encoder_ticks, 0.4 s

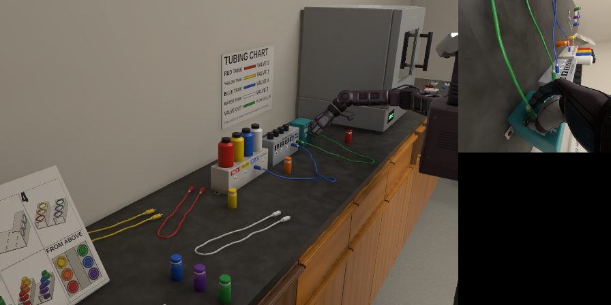R joints 86 57 -92 70 119 -46 -107, 627 -305 54, 64 -14 -75, 1 98 -17, 24, tips 13 21 105, 20 57 105, 5 58 105, -8 34 56, -18 33 50. Torso joints 706. Base. Camera -95 1460 653, 52 -78 -35, -83 -56 1
3021,2691,996,2841,3400,1522,834,24,13,21,105,20,57,105,5,58,105,-8,34,56,-18,33,50,706,0,0,2048

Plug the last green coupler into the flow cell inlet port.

3022,2693,995,2845,3399,1523,837,15,13,27,105,20,53,105,5,54,105,-9,34,56,-18,33,50,706,0,0,2048
